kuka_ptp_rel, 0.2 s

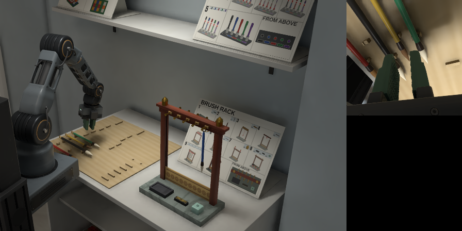R joints -4 33 111 11 43 -61, 466 53 110, -12 12 -99, 83 -53 -17, 18. Torso joints 496. Base. Camera -915 -1003 986, 82 37 -43, 42 -91 2

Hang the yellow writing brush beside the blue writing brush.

PTP_REL {A1 -3.87, A2 5.04, A3 -5.64, A4 0.18, A5 4.70, A6 -2.72}
